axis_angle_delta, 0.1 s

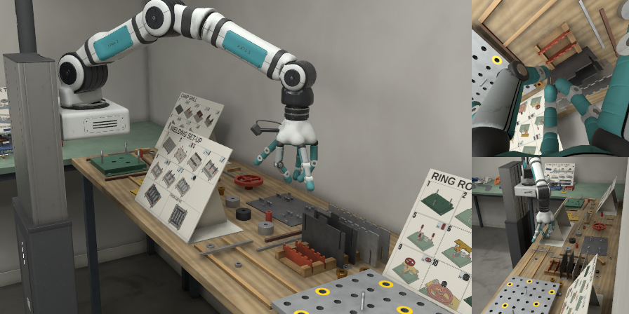R 413 -611 251, 0 0 -100, 100 0 0, 15, tips 0 -15 146, 113 -37 129, 9 13 146, -9 13 146, -110 -35 132. Base. Camera -357 -1617 654, 49 83 -27, 86 -51 1

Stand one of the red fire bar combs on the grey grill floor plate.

position: -0.2 0.1 0.1; rotation: -0.24 -0.97 -0.09 0.2; gripper: 1.5; thumb: 0.0 0.0 0.0; index: 0.0 0.0 -0.1; middle: 0.0 0.0 0.0; ring: 0.0 0.0 0.0; little: -0.3 -0.1 -0.3
base: 0.9 -0.7 0.2
